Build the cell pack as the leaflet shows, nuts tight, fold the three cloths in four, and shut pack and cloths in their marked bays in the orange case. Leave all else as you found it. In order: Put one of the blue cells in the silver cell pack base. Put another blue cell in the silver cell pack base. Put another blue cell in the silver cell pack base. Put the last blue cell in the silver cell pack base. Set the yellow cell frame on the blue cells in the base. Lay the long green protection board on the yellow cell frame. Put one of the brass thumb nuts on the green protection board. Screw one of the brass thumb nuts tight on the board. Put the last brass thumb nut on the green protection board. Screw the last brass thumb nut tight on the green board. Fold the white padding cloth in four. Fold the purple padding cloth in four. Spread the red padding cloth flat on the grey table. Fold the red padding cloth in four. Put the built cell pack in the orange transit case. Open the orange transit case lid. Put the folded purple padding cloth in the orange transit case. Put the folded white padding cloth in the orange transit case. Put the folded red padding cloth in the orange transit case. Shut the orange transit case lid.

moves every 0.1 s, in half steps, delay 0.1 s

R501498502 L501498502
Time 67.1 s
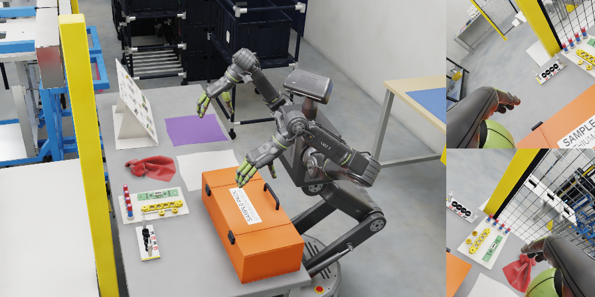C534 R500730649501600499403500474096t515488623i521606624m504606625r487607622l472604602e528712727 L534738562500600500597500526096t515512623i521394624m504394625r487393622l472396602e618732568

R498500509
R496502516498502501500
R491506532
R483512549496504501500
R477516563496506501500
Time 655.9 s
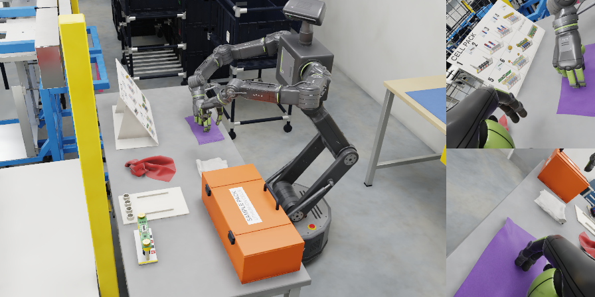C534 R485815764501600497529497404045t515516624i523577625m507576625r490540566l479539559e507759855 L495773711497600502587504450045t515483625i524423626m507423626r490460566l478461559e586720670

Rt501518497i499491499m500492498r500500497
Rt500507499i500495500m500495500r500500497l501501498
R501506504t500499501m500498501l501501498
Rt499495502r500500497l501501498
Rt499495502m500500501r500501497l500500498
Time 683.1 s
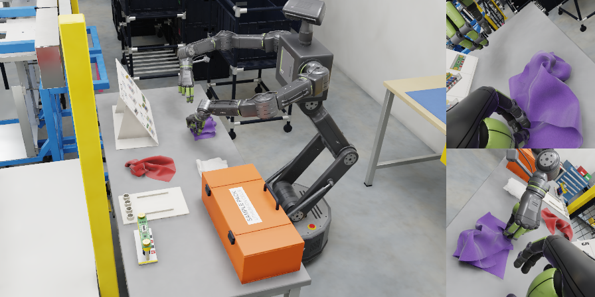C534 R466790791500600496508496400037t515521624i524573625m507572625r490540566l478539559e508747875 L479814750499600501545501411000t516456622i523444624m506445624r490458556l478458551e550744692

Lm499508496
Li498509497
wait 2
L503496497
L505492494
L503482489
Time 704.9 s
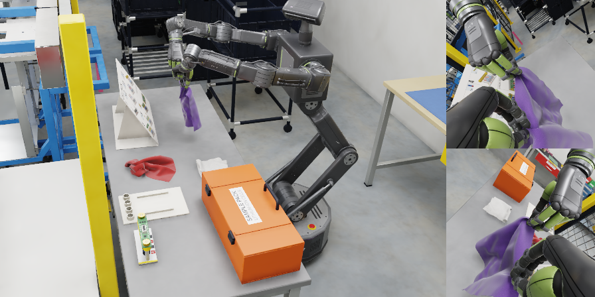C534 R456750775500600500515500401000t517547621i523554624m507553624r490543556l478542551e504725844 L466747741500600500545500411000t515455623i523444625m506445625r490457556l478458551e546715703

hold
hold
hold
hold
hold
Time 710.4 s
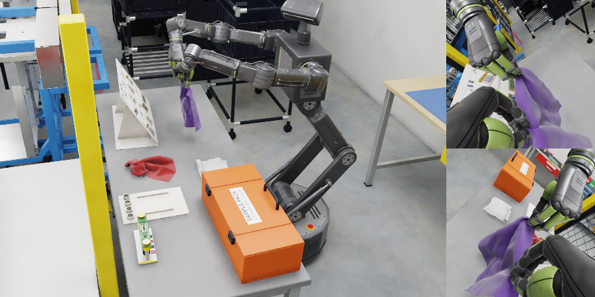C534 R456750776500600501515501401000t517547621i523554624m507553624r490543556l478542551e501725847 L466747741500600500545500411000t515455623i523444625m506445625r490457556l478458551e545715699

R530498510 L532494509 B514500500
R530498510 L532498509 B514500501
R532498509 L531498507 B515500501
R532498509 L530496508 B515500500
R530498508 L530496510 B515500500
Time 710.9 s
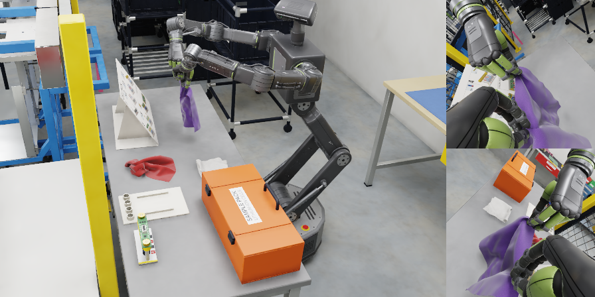C534 R456750775499600500515501401000t517547621i523554624m507553624r490543556l478542551e494727854 L466747741500600500545500411000t515455623i523444625m506445625r490457556l478458551e543714691

R528498508 L528498508 B514500500
R528498508 L525496507 B512500500
R525498507 L525496507e512492492 B511500500
R521496506 L523496508 B509500500
R516496504 L516498504 B507500500
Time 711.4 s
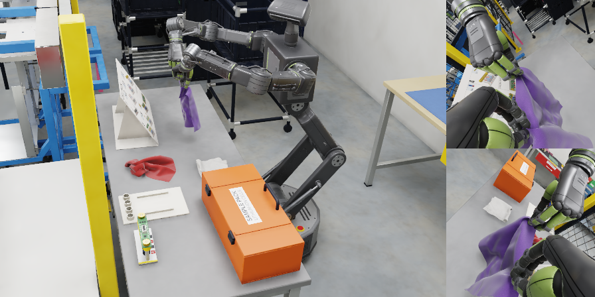C534 R456750775499600501515501401000t517547621i523554624m507553624r490543556l478542551e487729858 L466747741500600500545500411000t515455623i523444625m506445625r490457556l478458551e540713685

R511498503 L509498503 B504500500
L507498502 B502500500
hold
hold
hold
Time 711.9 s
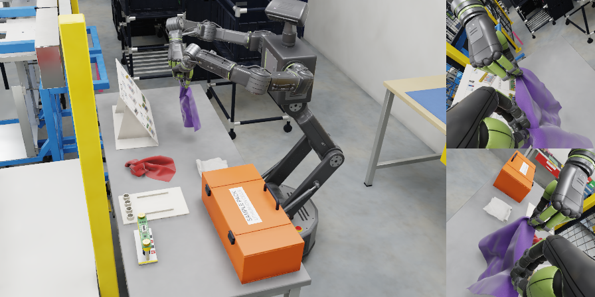C534 R456750775500600500515501401000t517547621i523554624m507553624r490543556l478542551e485729859 L466747741500600500545500411000t515455623i523444625m506445625r490457556l478458551e540712683

hold
hold
hold
hold
hold
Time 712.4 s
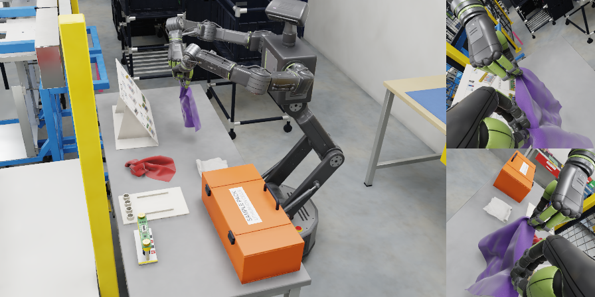C534 R456750775500600501515501401000t517547621i523554624m507553624r490543556l478542551e485729858 L466747741500600500545500411000t515455623i523444625m506445625r490457556l478458551e539712683

hold
hold
hold
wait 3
R509498503 L509498503
R516498506 L516498506
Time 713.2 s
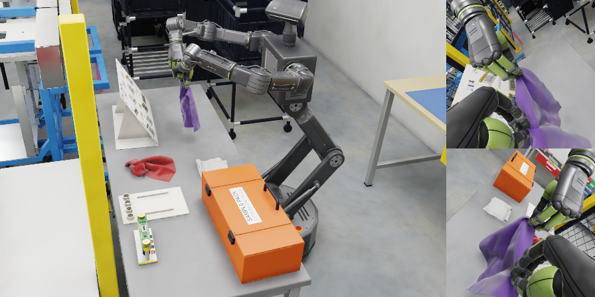C534 R456750775500600501515501401000t517547621i523554624m507553624r490543556l478542551e485729858 L466747741500600500545500411000t515455623i523444625m506445625r490457556l478458551e539712683

R528498508 L528496508
R539498511 L539496511
R544498514 L544496514
R544498514 L544498514
R544498514 L544498514e523496485
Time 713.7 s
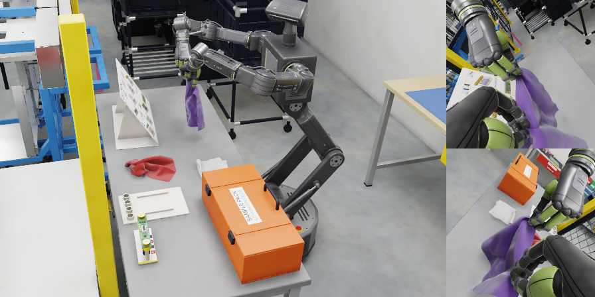C534 R465750778499600501515501401000t517547621i523554624m507553624r490543556l478542551e486730864 L475747743500600500545500411000t515455623i523444625m506445625r490457556l478458551e544712680

R546500513 L544498514e523492487
R546500513 L544498514e521494487
R546498513 L546498513e521496487
R544498514 L546498513e521498487
R544498514 L544498514e520498490
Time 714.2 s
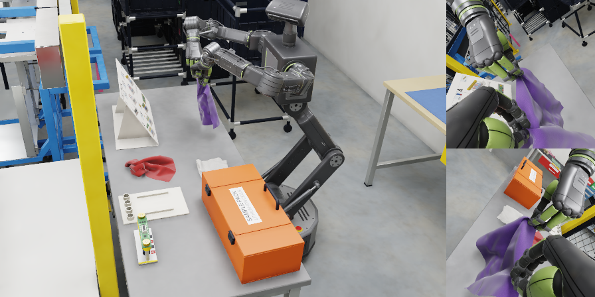C534 R477750781499600500515501401000t517547621i523554624m507553624r490543556l478542551e488731871 L487748747500600499545500411000t515455623i523444625m506445624r490457556l478458551e551710676

R544498514499500498500 L544496514e520498490
R544498514 L544498514e520498490
R546500513 L544498514e520498490
R545500511 L546498513e518498490
R544498514 L546498513e520494492
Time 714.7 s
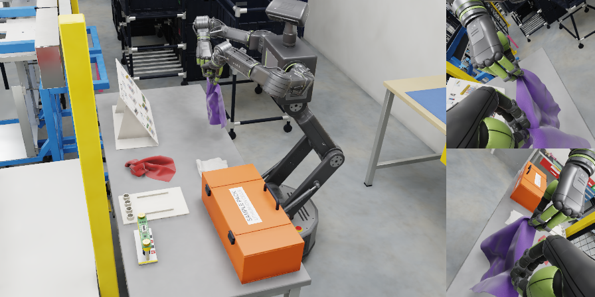C534 R489750785500600500515500401000t517547621i523554624m507553624r490543556l478542551e490731876 L499748750500600499545499411000t515455623i523444625m506445624r490457556l478458551e557709673

R544498514 L544498514502500499500
R544498514 L544498514
R543500512 L542498514
R534508509e507498515 L533508511
R521518506 L523518508
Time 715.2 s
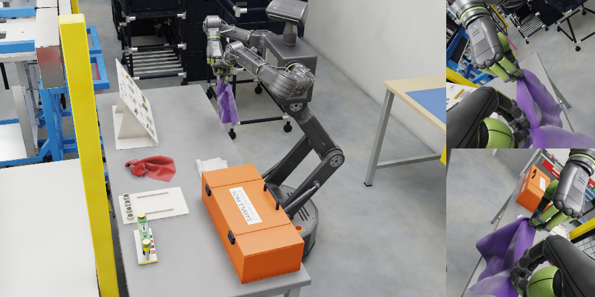C534 R500750788500600500515500401000t517547621i523554624m507553624r490543556l478542551e493730881 L510748754500600500545500411000t515455623i523444625m506445624r490457556l478458551e562709670

R507530504500498500500 L509528503
R498538501 L498538501
R491538498 L491540498
R486536496 L487536498
R478530496 L480530496
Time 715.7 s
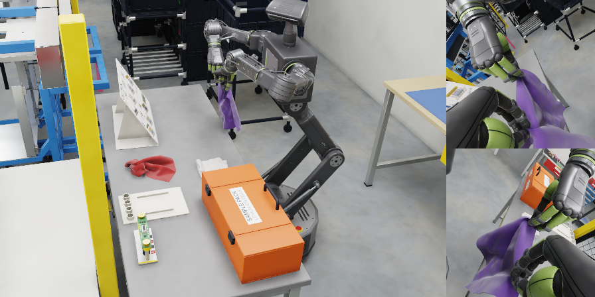C534 R500760788500600500515500401000t517547621i523554624m507553624r490543556l478542551e493734883 L510758754500600500545500411000t515455623i523444625m506445624r490457556l478458551e562712669

R472524496 L473526494
R467522493 L467522493e481506508
R464520492 L462520493e480506508
R463518495 L464520492e480508508
R465518494 L465520494
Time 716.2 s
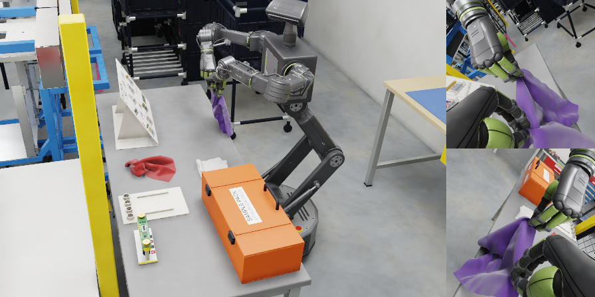C534 R491767786500600500515500401000t517547621i523554624m507553624r490543556l478542551e493739882 L501765752501600500545500411000t515455623i523444625m506445624r490457556l478458551e557715670

R464518492 L465520494
R464518492 L464520492
R465522494e495504491 L464520492
R466522491e495506489 L466522491e480512508
R468522491 L469524493
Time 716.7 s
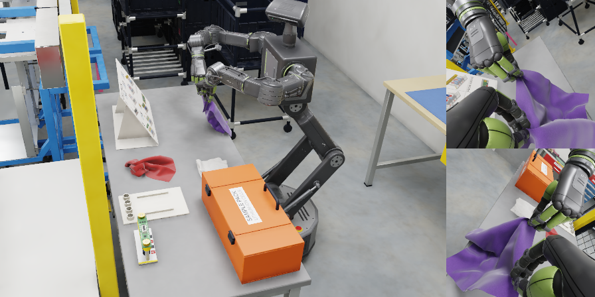C534 R480773784500600500515500401000t517547621i523554624m507553624r490543556l478542551e491742879 L490771750501600500545500411000t515455623i523444625m506445624r490457556l478458551e551719673

R468522491 L466524491499500502500
R467528493 L468528491
R468524491 L468524491
R469524493 L470524490
R469524493 L470526492
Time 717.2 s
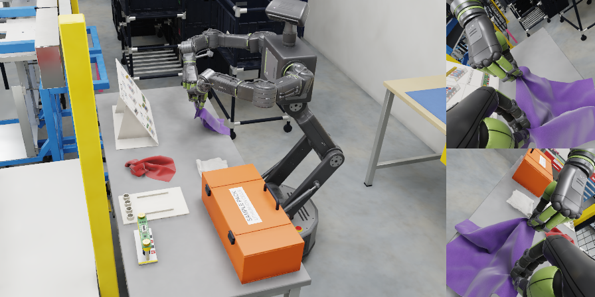C534 R471780782500600500515500401000t517548621i523555625m506554624r490543556l478542551e490745875 L481778747500600500545500411000t515455623i523444625m506445624r490457556l478458551e546723675

R470522490 L469524493
R472520492 L470522492
R480516496 L479516494
R487510498 L489508497e492502507
L498502501
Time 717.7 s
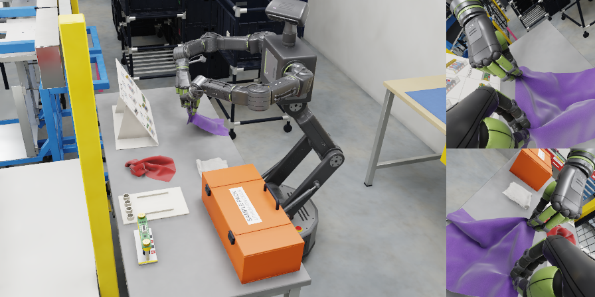C534 R463786780500600500515500401000t517548621i523555625m506554624r490543556l478542551e489748870 L473784745500600500545500411000t515455623i523444625m506445624r490457556l478458551e541728677

hold
hold
L502498499
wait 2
R502498499
R501498498
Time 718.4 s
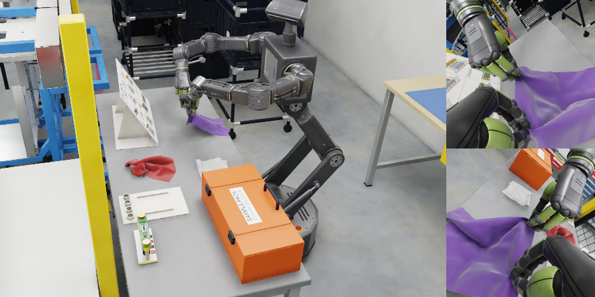C534 R463787779500600500515500401000t517548621i523555625m506554624r490543556l478542551e489749870 L472785745500600500545500411000t515455623i523444625m506445624r490457556l478458551e541727678

hold
hold
hold
R498502501 L498500501
R492506500 L493506498
R484512496 L484512496
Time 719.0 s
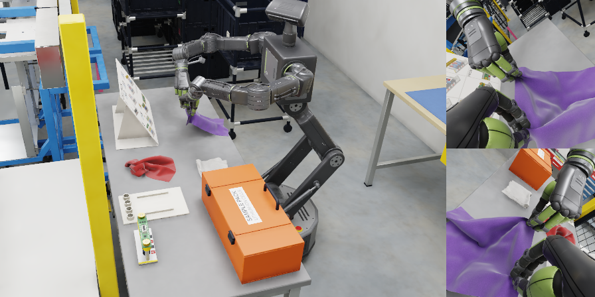C534 R462787779500600500515500401000t517548621i523555625m506554624r490543556l478542551e488749869 L472785745500600500545500411000t515455623i523444625m506445624r490457556l478458551e541727678

R477518494 L477518494
R473522494 L473522494
R473522494 L472524492
R471522494e495504476 L472522492
R470522492e494502473 L473522494
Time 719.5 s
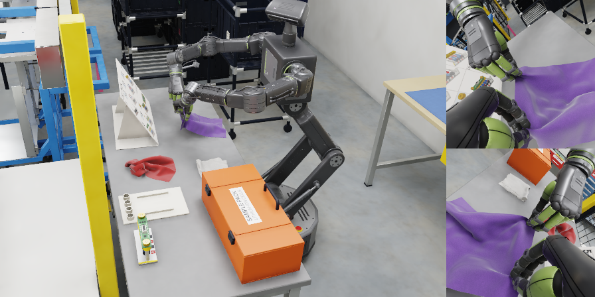C534 R455793777500600500515500401000t517548621i523555625m506554624r490543556l478542551e488751865 L465791743500600500545500411000t515455623i523444625m506445624r490457556l478458551e537732681

R470520492 L472522492
R472522492 L472526492
R473524494 L473526494
R475526495 L475526495
R475528495 L477528492
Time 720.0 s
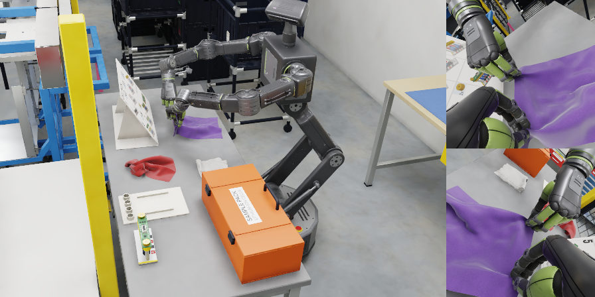C534 R446800775500600500515500401000t517548621i523555625m506554624r490543556l478542551e486753857 L456798741500600501545500411000t515455623i523444625m506445624r490457556l478458551e532738686

R477530494 L477530494e478520525
R479530494 L479532494
R477528494 L479530494498498501500
R478528496 L482528495
R482524495 L482524495
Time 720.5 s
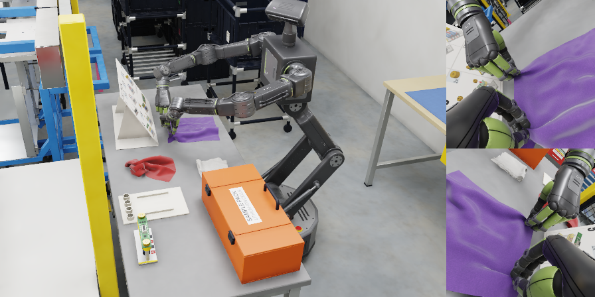C534 R439809773500600500515500401000t517548621i523555625m506554624r490543556l478542551e486757849 L449807739500600500545500411000t515455623i523444625m506445624r490457556l478458551e527743691

R489518497 L488518495
R494508500 L493510498
R498502501
hold
hold
